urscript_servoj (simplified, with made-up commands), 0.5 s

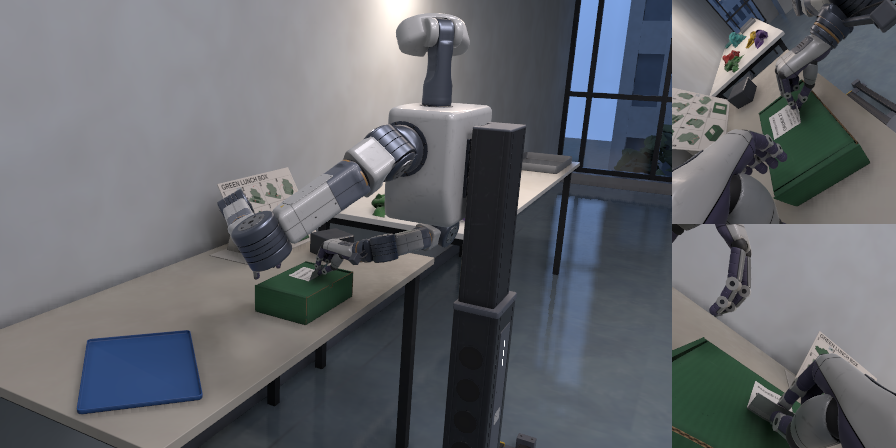R joints 13 24 -83 117 -55 -89 85, 380 -19 887, 57 -2 -82, 82 -4 57, 0, tips 17 41 123, 17 51 125, 6 45 63, -10 43 56, -22 42 51. L joints 38 55 -54 110 -89 62 129, 434 163 932, 1 -5 -100, -2 100 -5, 75, tips 15 -2 124, 21 -92 125, 4 -92 126, -12 -92 122, -28 -94 107. Torso joints 788. Base. Camera -540 1512 1509, 48 -84 -26, -86 -50 3
right: servoj([0.2353, 0.4171, -1.4468, 2.0478, -0.9679, -1.5487, 1.4757])
right: rq_move(255)
right: set_thumb([0.017, 0.041, 0.123])
right: set_index([0.017, 0.051, 0.125])
right: set_middle([0.006, 0.045, 0.063])
right: set_ring([-0.010, 0.043, 0.056])
right: set_little([-0.022, 0.042, 0.051])
left: servoj([0.6600, 0.9548, -0.9371, 1.9118, -1.5593, 1.0862, 2.2573])
left: rq_move(55)
left: set_thumb([0.015, -0.002, 0.124])
left: set_index([0.021, -0.092, 0.125])
left: set_middle([0.004, -0.092, 0.126])
left: set_ring([-0.012, -0.092, 0.122])
left: set_little([-0.028, -0.094, 0.107])
set_torso([0.788])
set_base([0.000, 0.000, 0.0000])

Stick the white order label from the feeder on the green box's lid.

right: set_thumb([0.022, 0.055, 0.118])
right: set_index([0.019, 0.038, 0.119])
right: set_ring([-0.011, 0.043, 0.056])
right: set_little([-0.021, 0.041, 0.051])
left: servoj([0.7111, 0.7186, -1.0617, 1.9097, -1.8814, 1.0933, 2.5125])
left: set_thumb([0.015, -0.001, 0.124])
set_base([0.000, 0.000, -0.0001])
